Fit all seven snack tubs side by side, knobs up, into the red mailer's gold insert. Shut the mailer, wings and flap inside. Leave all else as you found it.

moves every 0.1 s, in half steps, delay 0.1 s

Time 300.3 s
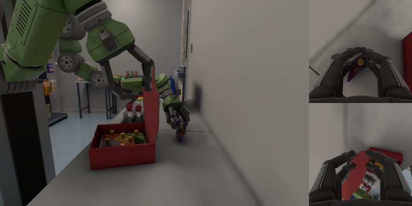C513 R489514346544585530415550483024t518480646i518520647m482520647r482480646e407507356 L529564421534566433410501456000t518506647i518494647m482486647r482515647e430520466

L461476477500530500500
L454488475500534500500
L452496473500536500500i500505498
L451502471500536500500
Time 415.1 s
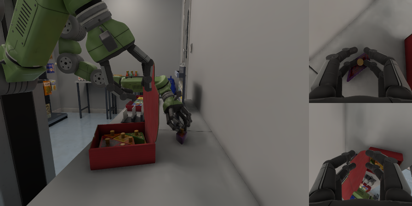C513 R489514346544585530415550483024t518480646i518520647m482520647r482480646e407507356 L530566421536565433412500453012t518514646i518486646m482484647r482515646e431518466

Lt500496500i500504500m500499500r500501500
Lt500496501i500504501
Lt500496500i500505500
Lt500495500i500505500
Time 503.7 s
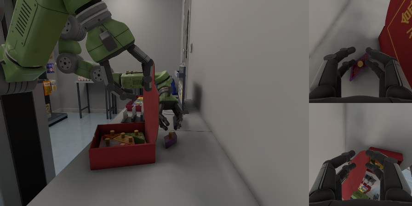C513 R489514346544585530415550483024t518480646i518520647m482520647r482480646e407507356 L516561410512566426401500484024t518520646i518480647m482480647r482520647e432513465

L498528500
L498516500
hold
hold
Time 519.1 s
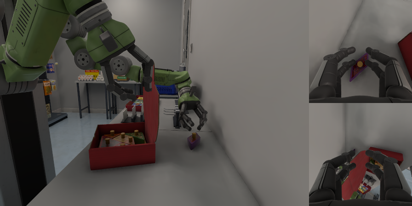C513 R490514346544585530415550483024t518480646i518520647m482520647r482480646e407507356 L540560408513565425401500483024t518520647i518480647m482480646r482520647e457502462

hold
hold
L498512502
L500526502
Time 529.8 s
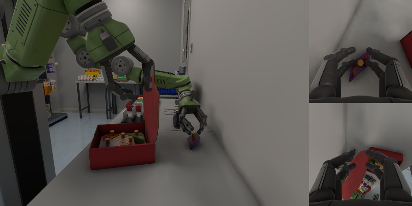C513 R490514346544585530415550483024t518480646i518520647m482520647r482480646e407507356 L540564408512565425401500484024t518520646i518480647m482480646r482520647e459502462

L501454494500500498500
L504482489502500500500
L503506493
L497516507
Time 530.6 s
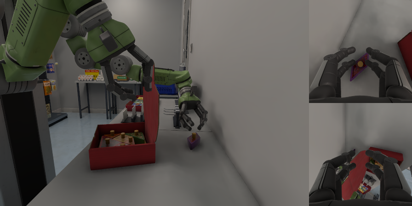C513 R489514346544585530415550483024t518480646i518520647m482520647r482480646e407507356 L540559408512566426401500484024t518520646i518480647m482480646r482520647e457501462

L498500500
L498508500
L498520500
L496528501
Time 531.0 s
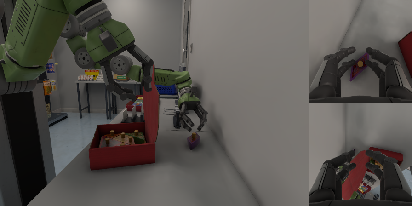C513 R489514346544585530415550483024t518480646i518520647m482520647r482480646e407507356 L540561408512566426401500484024t518520646i518480647m482480646r482520647e458501462

L496530501
L496524501
L498510500
hold
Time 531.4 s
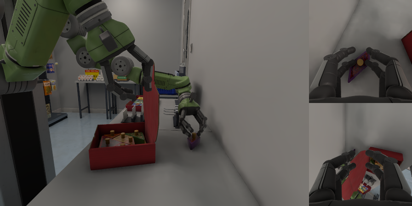C513 R489514346544585530415550483024t518480646i518520647m482520647r482480646e407507356 L540567408512566426401500484024t518520646i518480647m482480646r482520647e459503462

hold
hold
Lt500496501i500506500m500504501r500494500
hold
Lt500496500i500506500m500505500
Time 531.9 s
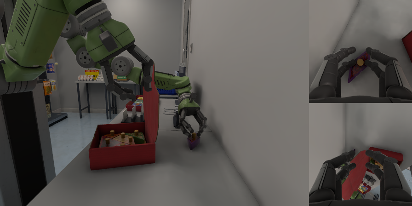C513 R489514346544585530415550483024t518480646i518520647m482520647r482480646e407507356 L540567408512566426401500484021t518519647i518482647m482481647r482518647e459503462

Lt500494500i500506500m500506500r500494500
Lt500494500i500506500m500506500r500494500
Lt500495500i500506500m500501500r500499500
Lt500494500i500506500
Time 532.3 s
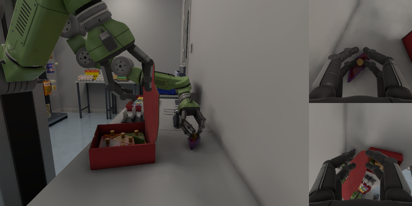C513 R489514346544585530415550483024t518480646i518520647m482520647r482480646e407507356 L540567408512566426401500484007t518512647i518489647m482485648r482513648e459503462

Lt500494500i500506500r500500499
Lt500495500
Lt500498499i500504498m500506498r500494498
L492490502t500498498i500506497m500508498r500492498
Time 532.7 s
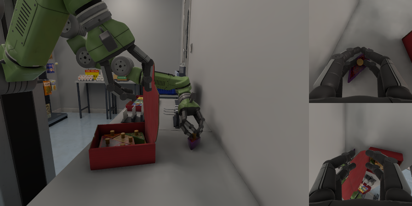C513 R489514346544585530415550483024t518480646i518520647m482520647r482480646e407507356 L540567408512566426401500484000t518507647i518493648m482484647r482514647e459503462

L486474503m500508498
L464466505
L432468507i500504498
L408486508500502500500r500493497
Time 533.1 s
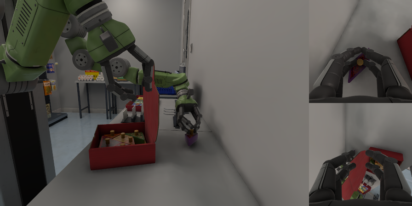C513 R490514346544585530415550483024t518480646i518520647m482520647r482480646e407507356 L535562409512566426401500484000t518508646i518495647m482486647r482513647e454504462

L402502509500504500500
L418518508i500504498
L452530504
L480528502
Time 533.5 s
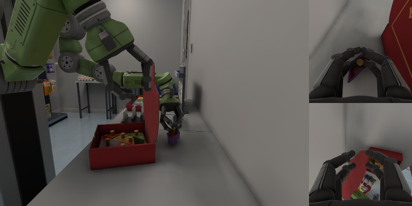C513 R489514346544585530415550483024t518480646i518520647m482520647r482480646e407507356 L518563411512566426401501485000t518508646i518495646m482486647r482513647e435511464

L492516502
hold
hold
hold
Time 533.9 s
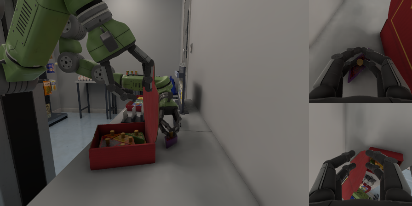C513 R490514346544585530415550483024t518480646i518520647m482520647r482480646e407507356 L516567411511566426401500486000t518508646i518495646m482486647r482513647e433512464

hold
hold
Lm500506497r500494498
Lt500501499i500499499m500503498r500497498
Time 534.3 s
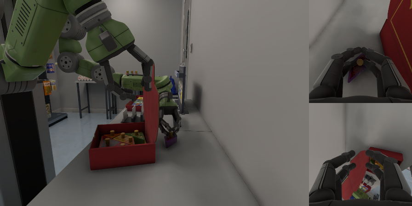C513 R489514346544585530415550483024t518480646i518520647m482520647r482480646e407507356 L516566411511566426401500486000t518508646i518495646m482486647r482513647e433512464

Lt500508500i500491500m500498499r500503499
Lt500512500i500486500m500495499r500507499
Li500487501m500495500r500507500
Lm500496500r500506500
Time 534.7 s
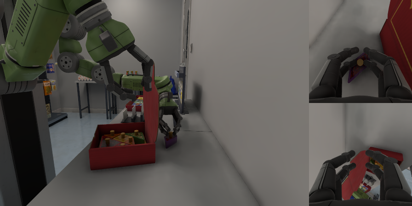C513 R489514346544585530415550483024t518480646i518520647m482520647r482480646e407507356 L516566411511566426401500486015t518517646i518486646m482483646r482517646e433512464

Lr500502500
hold
L498496500
L498484500
L500468502
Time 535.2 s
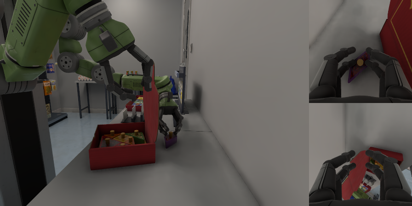C513 R489514346544585530415550483024t518480646i518520647m482520647r482480646e407507356 L516566411511566426401500486024t518520646i518480647m482480646r482520646e433512464

L508458509
L511456516
L504466507498498498500
L491480494496498499500
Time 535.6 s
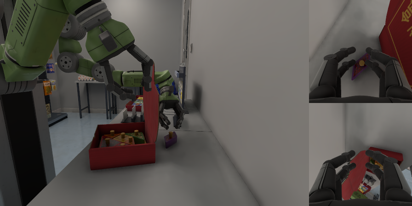C513 R489514346544585530415550483024t518480646i518520647m482520647r482480646e407507356 L517560412511566426401500485024t518520646i518480647m482480646r482520646e434510465

L486502491498498500500
L491516494
L495516497
hold
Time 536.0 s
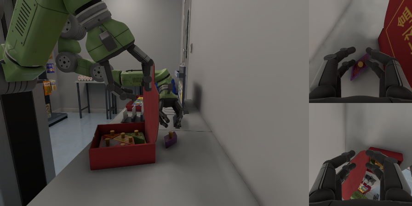C513 R489514346544585530415550483024t518480646i518520647m482520647r482480646e407507356 L516558411512565425401500484024t518520646i518480647m482480646r482520646e432510465

L498500500
hold
L496502501
L498514500
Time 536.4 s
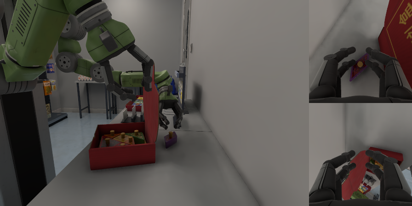C513 R489514346544585530415550483024t518480646i518520647m482520647r482480646e407507356 L516559411512565425401500484024t518520646i518480647m482480646r482520646e432511465

L498528500
L498532500
L498528502
L498516502
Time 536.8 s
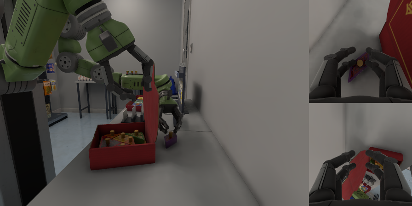C513 R489514346544585530415550483024t518480646i518520647m482520647r482480646e407507356 L516565411512565425401500484024t518520646i518480647m482480646r482520646e432512465

hold
hold
hold
Lt500496500i500506500m500505500r500496500
L498500500
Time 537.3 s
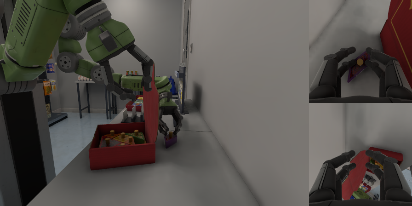C513 R489514346544585530415550483024t518480646i518520647m482520647r482480646e407507356 L516566411512565425401500484024t518520646i518480647m482480646r482520646e432513465

Lt500496500r500496500
Lt500496500i500506499m500505500r500496500
Lt500496500i500506500m500505500r500496500
Lt500496500m500505500r500496500
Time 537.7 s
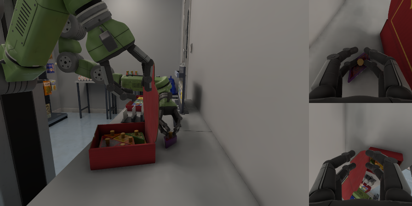C513 R489514346544585530415550483024t518480646i518520647m482520647r482480646e407507356 L516567411512565425401500484011t518514646i518487647m482485647r482516646e432513465

Lt500496500i500505500m500500499r500501500
Lt500496501i500506500m500499500r500501500
Lt500496501
Lt500495500
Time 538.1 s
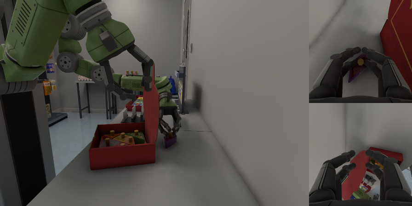C513 R489514346544585530415550483024t518480646i518520647m482520647r482480646e407507356 L516567411512565425401500484000t518509647i518494647m482485647r482516647e432513465

Lt500498499i500503499m500503499r500497499
Lt500494497i500509496m500510497r500491497
L502490500t500496498i500507497m500508498r500493498
L510474498
L532464498
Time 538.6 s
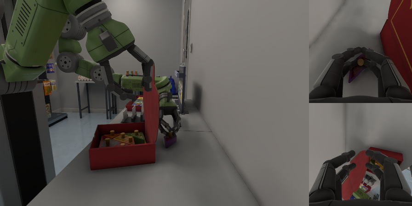C513 R489514346544585530415550483024t518480646i518520647m482520647r482480646e407507356 L516567411512565425401500484000t518507647i518495647m482487647r482515646e433513465

L564470495r500494498
L586484493
L594502491
L576518493502500500500
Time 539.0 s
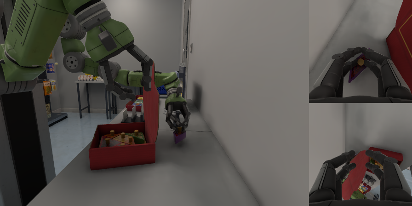C513 R489514346544585530415550483024t518480646i518520647m482520647r482480646e407507356 L526561410512565425401500484000t518508647i518495647m482487647r482515647e445507464

L544528497t500497498
L516524501
L502512502
Li500505498
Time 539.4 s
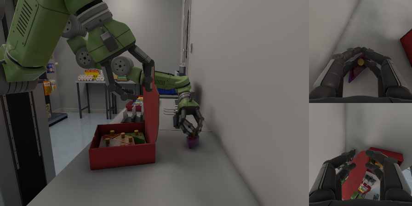C513 R490514346544585530415550483024t518480646i518520647m482520647r482480646e407507356 L540566409511565425401500485000t518508646i518495647m482487647r482515647e458502462

hold
hold
Lt500498499i500503498m500504498r500495498
Lt500504500i500495499m500500499r500499499
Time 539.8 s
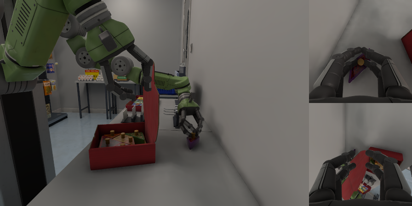C513 R489514346544585530415550483024t518480646i518520647m482520647r482480646e407507356 L540566409512566425401500484000t518508646i518495647m482487647r482515647e458502462

Lt500511500i500486500m500494500r500503500
Lt500512500i500484500m500493500r500505500
Lm500493500r500505500
L496498501m500496500
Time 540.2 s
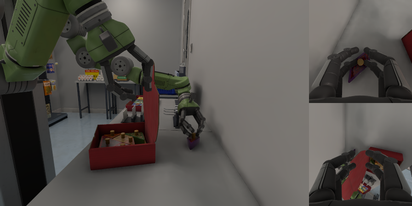C513 R489514346544585530415550483024t518480646i518520647m482520647r482480646e407507356 L540566409512566425401500484016t518517646i518486646m482483647r482517646e458502462

Li500498500m500499500r500501500
hold
L498490500t500499500
L498472500
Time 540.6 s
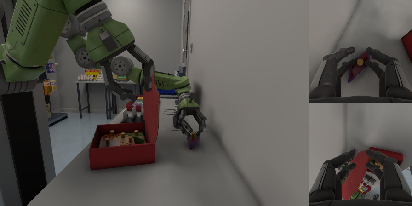C513 R489514346544585530415550483024t518480646i518520647m482520647r482480646e407507356 L540566409512566425401500484026t518521646i518479646m482480647r482520646e458503462

L497458495496498499500
L495456483489492498500
L495464485489486498500
L497476505496484501500
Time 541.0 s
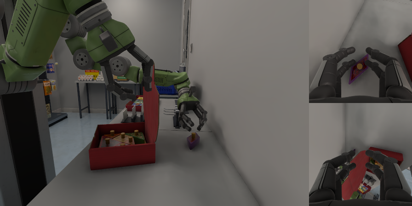C513 R489514346544585530415550483024t518480646i518520647m482520647r482480646e407507356 L539559406515562423402500480025t518520646i518479646m482480647r482520646e455502462

L499494516504486501500
L501512514509490502500
L501516506506494501500
L500510502
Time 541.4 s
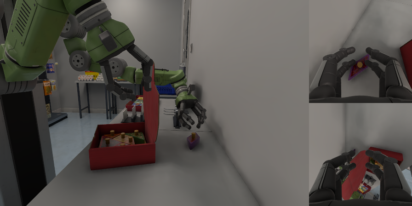C513 R489514346544585530415550483024t518480646i518520647m482520647r482480646e407507356 L540559409521565427404500472025t518520646i518479646m482480647r482520646e451504462

L498502500502500500500
L496498501
hold
hold
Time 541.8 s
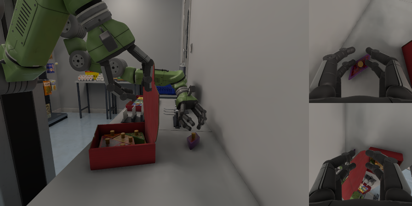C513 R489514346544585530415550483024t518480646i518520647m482520647r482480646e407507356 L540559409522566428404500471025t518520646i518479646m482480647r482520646e450504462

hold
L498514500
L498528500
L498532500
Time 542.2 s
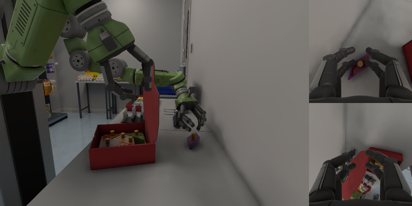C513 R489514346544585530415550483024t518480646i518520647m482520647r482480646e407507356 L540562409522566428404500472025t518520646i518479646m482480647r482520646e451505462

L498528500
L498516500
hold
hold
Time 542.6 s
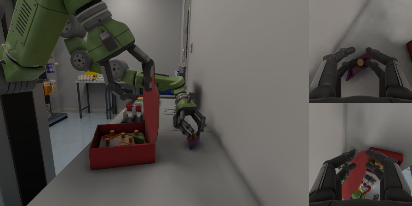C513 R489514346544585530415550483024t518480646i518520647m482520647r482480646e407507356 L540566409522566428404500471025t518520646i518479646m482480647r482520646e452506462

hold
Lt500496500i500504500m500505500r500496500
hold
Lt500496500i500504500m500505500r500496500
Lt500496500i500504500m500505500r500496500
Lt500496500i500504500m500505500r500496500
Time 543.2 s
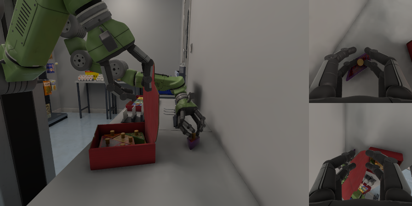C513 R489514346544585530415550483024t518480646i518520647m482520647r482480646e407507356 L540566409522566428404500471017t518516646i518483646m482484647r482517646e451506462

Lt500496500i500504500m500501499r500500501
Lt500496500i500504500m500500499r500501500
Lt500496500i500504500
Lt500496500i500504500r500500499
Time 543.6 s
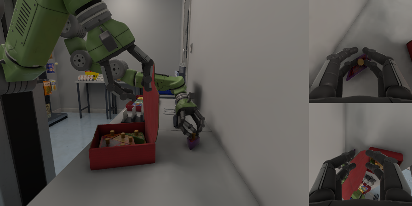C513 R489514346544585530415550483024t518480646i518520647m482520647r482480646e407507356 L540566409522566428404500471008t518511646i518487646m482485647r482516647e451506462

Lt500496500i500505500
Lt500496500i500505500
Lt500497500i500505500
Lt500499499i500502499m500503499r500497499
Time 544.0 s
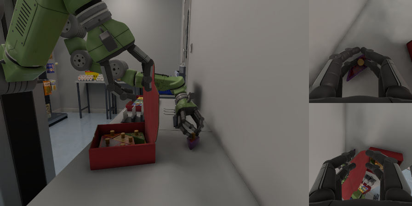C513 R489514346544585530415550483024t518480646i518520647m482520647r482480646e407507356 L540566409522566428404500471000t518506646i518492647m482485647r482517647e451506462

Lt500496498i500507497m500508498r500492498
L494490501t500498498i500504497m500505498r500495498
L486474503t500498499
L464466505i500503498
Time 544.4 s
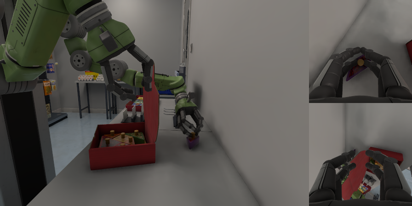C513 R490514346544585530415550483024t518480646i518520647m482520647r482480646e407507356 L539566409522566428404500471000t518506646i518493646m482486646r482515646e451506462

L432470507500502500500r500496499
L408486510498510500500m500504499
L404502509498520500500
L422518507498522500500
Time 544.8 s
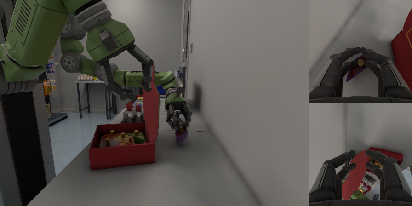C513 R489514346544585530415550483024t518480646i518520647m482520647r482480646e407507356 L525561410519565427403501475000t518506646i518493646m482486646r482516646e438509464

L454530503500518502500
L480528500500510502500
hold
L496502501
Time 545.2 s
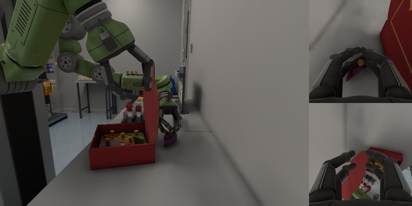C513 R490514346544585530415550483024t518480646i518520647m482520647r482480646e407507356 L516566411511566425401500485000t518506646i518493646m482486646r482515646e433512465

hold
hold
hold
hold
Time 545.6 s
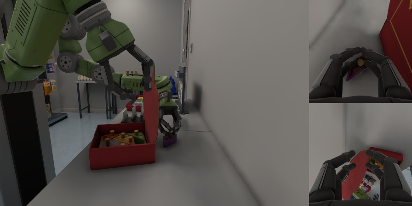C513 R489514346544585530415550483024t518480646i518520647m482520647r482480646e407507356 L516566411511566425401500485000t518506646i518493646m482486646r482515646e433512465

hold
hold
Lt500502500i500499500m500502499r500498499
Lt500509501i500492501m500497500r500502500
Lt500513501i500488501m500494501r500504501
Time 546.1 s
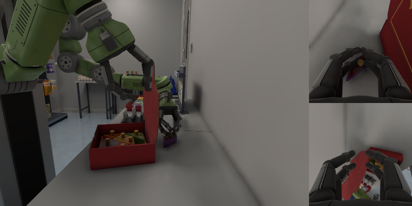C513 R489514346544585530415550483024t518480646i518520647m482520647r482480646e407507356 L516566411511566425401500485000t518506646i518493646m482486646r482516646e433512465

Lm500494500r500504500
Lt500506500i500493500
Lm500498500
hold
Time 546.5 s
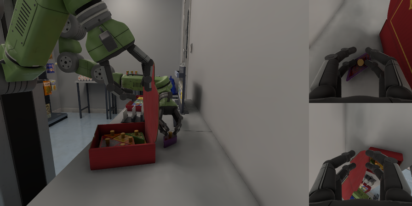C513 R489514346544585530415550483024t518480646i518520647m482520647r482480646e407507356 L516566411511566425401500485021t518519647i518482647m482481646r482519646e433512465

L498496500
L498484500
L498468502
L503458514e503492504
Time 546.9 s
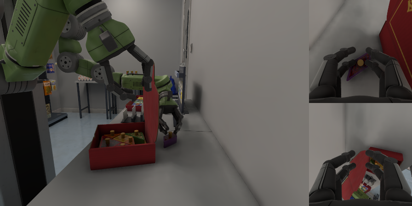C513 R489514346544585530415550483024t518480646i518520647m482520647r482480646e407507356 L516564411511566425401500485023t518520647i518480647m482480647r482520646e433512465

L506456521e507490507
L502464508e502492502
L494480491500498500500
L491504485
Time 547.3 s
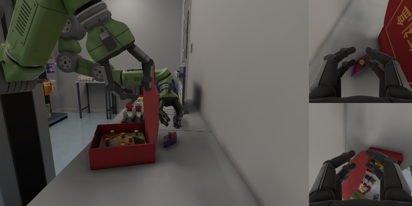C513 R489514346544585530415550483024t518480646i518520647m482520647r482480646e407507356 L517557413511566425401500485023t518520647i518480647m482480647r482520646e433510465

L494518489
L495516495
hold
L498500502
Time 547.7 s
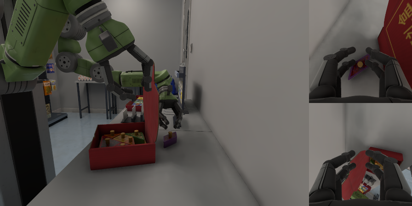C513 R489514346544585530415550483024t518480646i518520647m482520647r482480646e407507356 L516559411512566426401500484023t518520647i518480647m482480647r482520646e432511465

hold
hold
hold
L498514500
L496528501
